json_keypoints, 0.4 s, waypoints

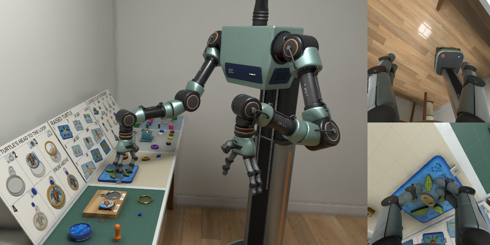R 570 -209 38, 0 0 -100, 95 31 0, 26, tips 0 -22 145, 12 21 147, -12 21 146. L 409 345 187, 0 0 -100, 0 -100 0, 126, tips 0 75 145, 12 -74 147, -12 -74 147. Base. Camera 1060 1042 615, -51 -82 -26, -85 52 4
{"right": {"points": [570.6, -208.5, 158.3, 548.6, -216.0, 38.4, 592.3, -202.0, 38.3], "thumb": [0.0, -22.1, 145.3], "index": [11.5, 20.9, 147.1], "middle": [-11.5, 21.0, 146.4]}, "left": {"points": [409.4, 344.8, 306.9, 409.1, 271.5, 187.0, 409.1, 417.6, 186.8], "thumb": [0.0, 75.1, 145.4], "index": [11.5, -74.1, 146.5], "middle": [-11.5, -74.1, 146.5]}, "base": [0.0, 0.0, 0.000]}

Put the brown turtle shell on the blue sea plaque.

{"right": {"points": [570.4, -208.1, 184.3, 549.5, -215.8, 64.4, 591.4, -202.3, 64.3], "thumb": [0.0, -21.2, 145.3], "index": [11.5, 19.7, 147.0], "middle": [-11.5, 19.9, 146.4]}, "left": {"points": [409.5, 344.4, 307.1, 409.3, 271.2, 187.2, 409.4, 417.3, 187.0]}, "base": [0.2, 0.2, 0.000]}
